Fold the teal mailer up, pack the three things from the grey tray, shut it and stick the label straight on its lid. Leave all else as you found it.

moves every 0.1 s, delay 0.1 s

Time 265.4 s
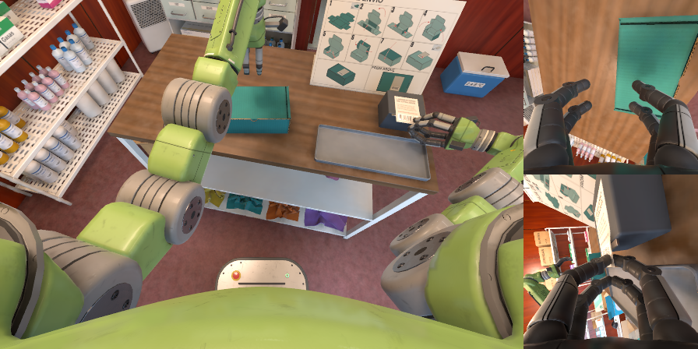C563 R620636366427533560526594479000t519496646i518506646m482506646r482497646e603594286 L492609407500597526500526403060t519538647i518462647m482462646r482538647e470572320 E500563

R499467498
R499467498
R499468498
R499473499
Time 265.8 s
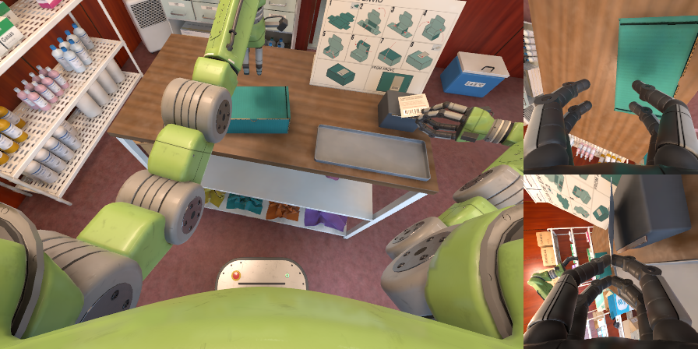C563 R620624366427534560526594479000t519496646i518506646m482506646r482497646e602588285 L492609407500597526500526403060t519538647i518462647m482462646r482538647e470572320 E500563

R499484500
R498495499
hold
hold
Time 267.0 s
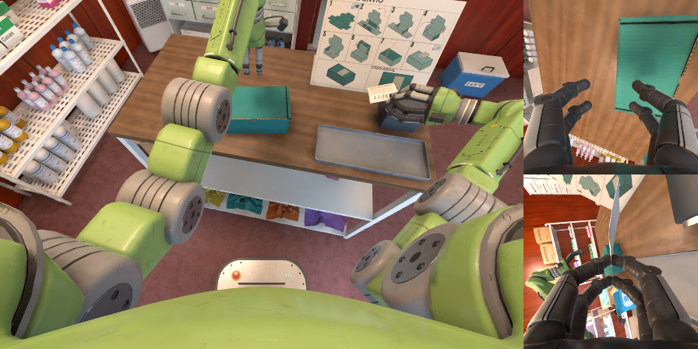C563 R586615372424534556524594475000t519496646i518506646m482506646r482497646e578592281 L492609407500597526500526403060t519538647i518462647m482462646r482538647e471572320 E500563

R443494509498498502500
R443494508498498502500
R444494508498498502500
R444494508498498502500
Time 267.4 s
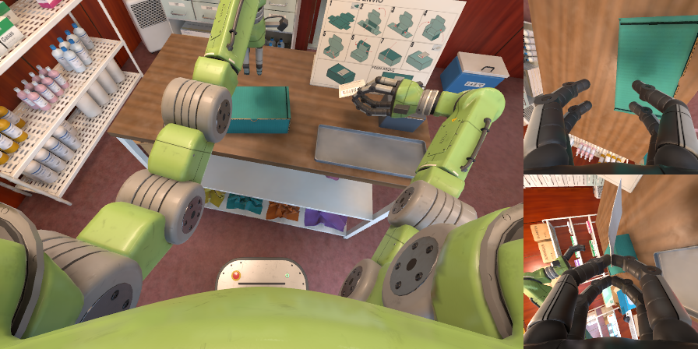C563 R563613376422535553523593472000t519496646i518506646m482506646r482497646e567593278 L492609407500597526500526403060t519538647i518462647m482462646r482538647e471572320 E500563

R444495508498498502500
R444495508498498502500
R444496507497498502500
R444497506497498502500
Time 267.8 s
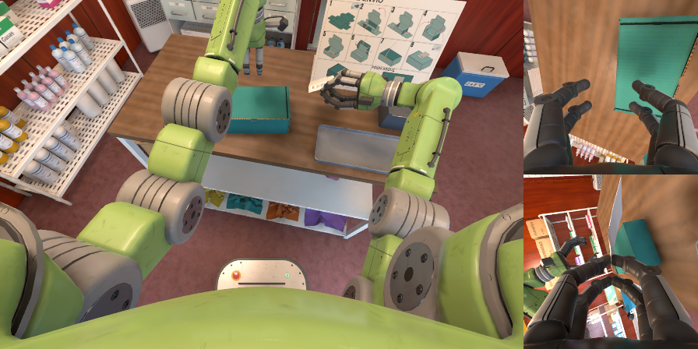C563 R540611380420534549521593470000t519496646i518506646m482506646r482497646e559597278 L492609407500597526500526403060t519538647i518462647m482462646r482538647e471572320 E500563

R444500503497498502500
R444502500497498503500
R444505497496497503500
R445506495496497503500
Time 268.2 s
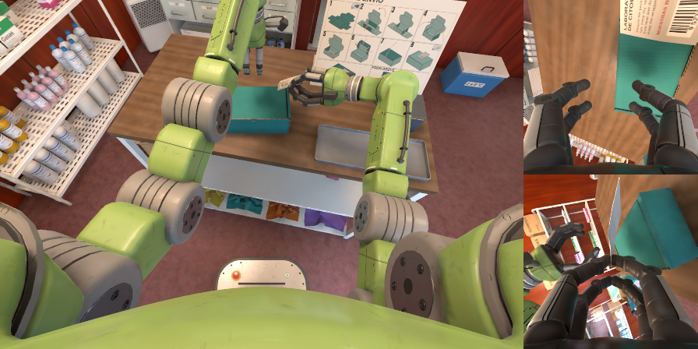C563 R517612381417534545519592465000t519496646i518506646m482506646r482497646e553598277 L492609407500597526500526403060t519538647i518462647m482462646r482538647e471572320 E500563

R447511495496497503500
R453513495496497502500
R471509497
R490504498
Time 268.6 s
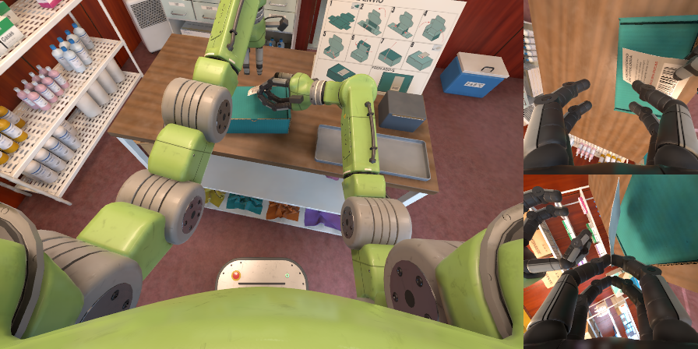C563 R497616380414534539518590461000t519496646i518506646m482506646r482497646e548600278 L492609407500597526500526403060t519538647i518462647m482462646r482538647e471572320 E500563

hold
hold
hold
R499499499
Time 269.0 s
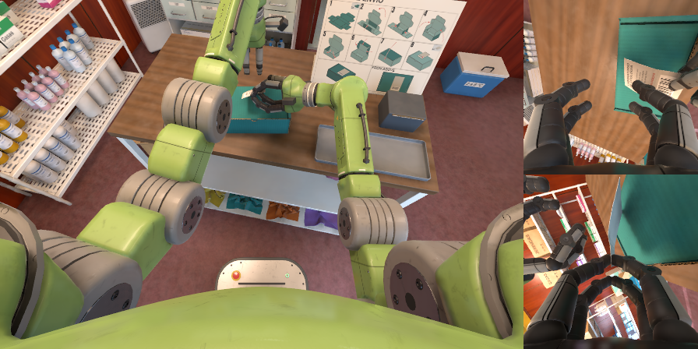C563 R496617380414534539518590461000t519496646i518506646m482506646r482497646e548600278 L492609407500597526500526403060t519538647i518462647m482462646r482538647e471572320 E500563

R499500499500501503500
R500502499500502509500
R502505499499503513500
R502505499499503514500
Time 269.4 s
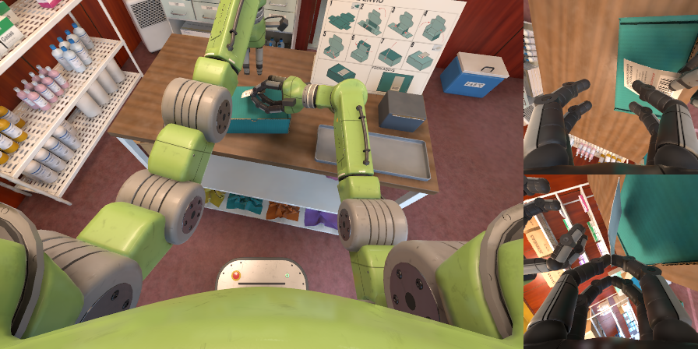C563 R496617380413527541510591460000t519496646i518506646m482506646r482497646e548602276 L492609407500597526500526403060t519538647i518462647m482462646r482538647e471572320 E500563

R501505499500503513500
R500505498500503513500
R500507498500502510500
R500510499
